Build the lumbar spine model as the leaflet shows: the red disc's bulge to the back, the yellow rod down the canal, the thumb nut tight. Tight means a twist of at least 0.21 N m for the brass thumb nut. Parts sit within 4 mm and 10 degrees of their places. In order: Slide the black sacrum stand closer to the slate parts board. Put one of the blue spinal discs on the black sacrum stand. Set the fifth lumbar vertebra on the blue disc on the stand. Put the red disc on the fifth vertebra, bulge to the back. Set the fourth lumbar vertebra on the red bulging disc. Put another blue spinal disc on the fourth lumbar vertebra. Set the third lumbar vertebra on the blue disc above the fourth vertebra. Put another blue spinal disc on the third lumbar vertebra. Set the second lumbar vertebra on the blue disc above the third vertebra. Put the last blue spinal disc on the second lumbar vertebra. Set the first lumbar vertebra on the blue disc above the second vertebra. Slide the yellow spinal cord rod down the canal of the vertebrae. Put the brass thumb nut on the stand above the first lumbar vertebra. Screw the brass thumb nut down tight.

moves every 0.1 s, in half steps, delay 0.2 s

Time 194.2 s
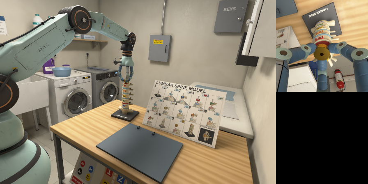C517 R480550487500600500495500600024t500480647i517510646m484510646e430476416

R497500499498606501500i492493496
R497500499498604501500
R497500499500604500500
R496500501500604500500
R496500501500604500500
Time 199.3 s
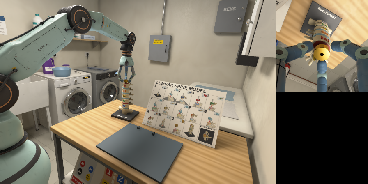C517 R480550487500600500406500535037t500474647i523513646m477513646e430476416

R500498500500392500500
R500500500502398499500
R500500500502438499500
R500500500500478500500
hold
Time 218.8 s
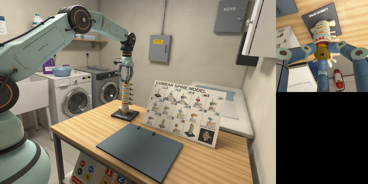C517 R480551487500600500485500599023t500480646i518509646m484511646e430476416

R500498500498604501500t500512495i482495492m516487490
R500500500500602500500t500510496i485497494m513489492
R499498498500604500500i485498494
R499498498500606500500t500511495i482497492m514487491
R500500500500604500500t500512495i479497491m515483490
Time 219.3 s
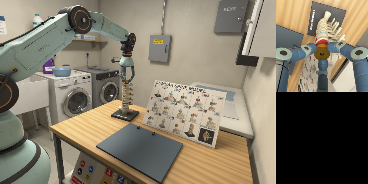C517 R480551487500600500573500568023t500481646i518508646m485512646e430476416

R500498500500606500500t500513494i477496489m516482488
R499498498500606500500t500509496i483500493m511485492
R499498498500604500500t500510496i482500493
R498498501500604500500t500512494i483495492m511482491
R498498501500602500500t500514494i482493491m512481490
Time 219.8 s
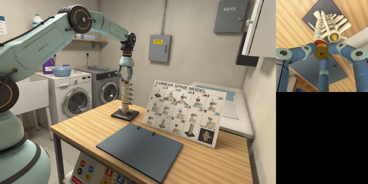C517 R480551487500600500597500477023t500480646i516511646m487513646e430476416

R498498501500578500500t500515493i483491491m514481489
R498498501500552500500m513481489
R498498501500538500500m513480489
R498498501499536498500
R498498501499536498500
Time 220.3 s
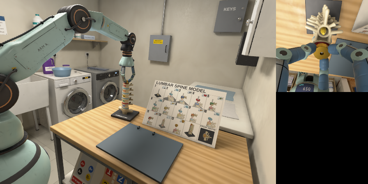C517 R480551487500600501559501419022t500480646i516511646m487513646e430476416

R499498503500534500500i482493490m511479489
R500500500500500500500
hold
Ri484491491m511479489
hold
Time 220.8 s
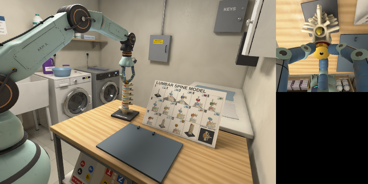C517 R480551486500600501545500411022t500480647i515511645m486511646e430476416

hold
Ri486491492m513482489
Rt500508497i493496497m507492496
Rt500499500i500501500m499500500
Rt500498500i502501500m498501500
Rt500496500i503502500m496501500
Rt500495500i505502500m493502500
Ri506501500m493501500
Rt500498500i504500500
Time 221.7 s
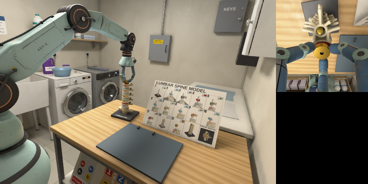C517 R480551487500600500545500411029t500476647i518513646m483513646e430476416

hold
R500486500i501500501
R500466500
R498448497
R495438493
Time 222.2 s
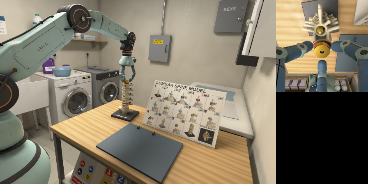C517 R480549487500600500545500411038t500473647i523514646m477514646e430475416

R487438482507500495500
R478450469516500489500
R469458451523500484500
R461464440526500482500
R464474447523500484500
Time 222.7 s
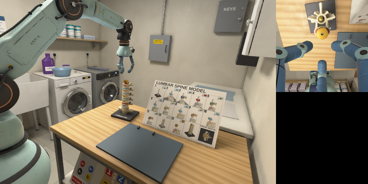C517 R477534482506599509545505411038t500473647i523514647m477514646e424465408

R474484462516500489500
R485492479510500493500
hold
hold
hold
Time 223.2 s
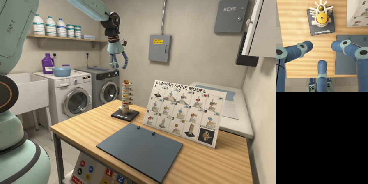C517 R470528472517595525547514413038t500473647i523514647m477514646e410448387

hold
hold
hold
hold
hold
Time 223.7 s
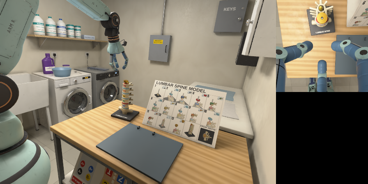C517 R470528472517595525547514413038t500473647i523514647m477514646e410448387

hold
hold
hold
hold
hold
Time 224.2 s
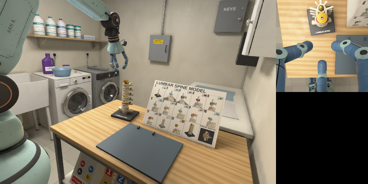C517 R470528472517595524547514413038t500473647i523514647m477514646e410448387

done
